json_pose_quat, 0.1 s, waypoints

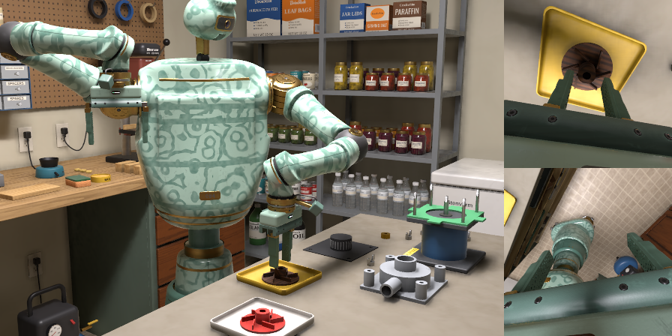R 362 -241 332, 0 0 -100, 0 -100 0, 110. L 485 115 54, -2 -1 -100, 66 -75 -1, 42. Base. Camera 1693 -220 493, -96 21 -18, 22 98 0
{"right": {"position": [0.362, -0.241, 0.332], "rotation": [0.000, 1.000, 0.000, 0.000], "gripper": 0.110}, "left": {"position": [0.485, 0.115, 0.054], "rotation": [0.002, 0.935, 0.354, -0.013], "gripper": 0.042}, "base": [0.000, 0.000, 0.000]}

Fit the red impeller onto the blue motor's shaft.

{"right": {"position": [0.362, -0.242, 0.332]}, "left": {"position": [0.484, 0.114, 0.053]}, "base": [0.011, -0.009, -0.085]}
